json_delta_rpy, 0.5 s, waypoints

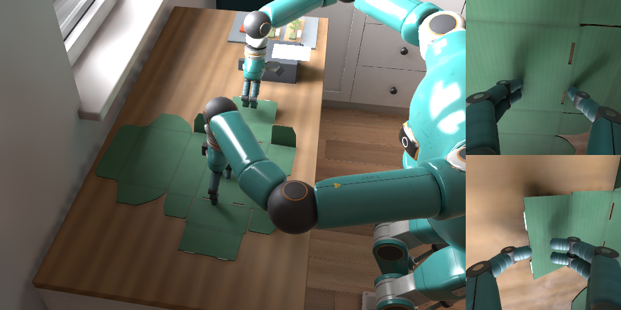R 549 -233 24, 1 18 -98, 7 98 18, 25, tips 0 -25 130, 12 17 130, -12 17 130. L 585 86 19, 5 -1 -100, 6 100 -1, 71, tips 0 48 145, 12 -39 145, -12 -43 146. Base. Camera 402 896 951, 13 -70 -71, -99 -17 -1

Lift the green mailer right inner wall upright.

{"right": {"position": {"x": 2.0, "y": 32.9, "z": 39.4}, "rotation": {"roll": 3.7, "pitch": -0.4, "yaw": 0.3}, "grip": 0.14, "thumb": {"thumb_x": 0.0, "thumb_y": 6.1, "thumb_z": -2.5}, "index": {"index_x": 0.0, "index_y": -0.7, "index_z": -0.2}, "middle": {"middle_x": 0.0, "middle_y": -0.7, "middle_z": -0.2}}, "left": {"position": {"x": -0.6, "y": 0.0, "z": -9.9}, "rotation": {"roll": 0.3, "pitch": 0.2, "yaw": 0.1}, "grip": 0.58, "thumb": {"thumb_x": 0.0, "thumb_y": -2.1, "thumb_z": 0.2}, "index": {"index_x": 0.0, "index_y": -6.0, "index_z": 1.6}, "middle": {"middle_x": 0.0, "middle_y": -1.5, "middle_z": 0.3}}, "base": {"forward": -0.1, "left": -0.1, "turn_left": 0.0}}
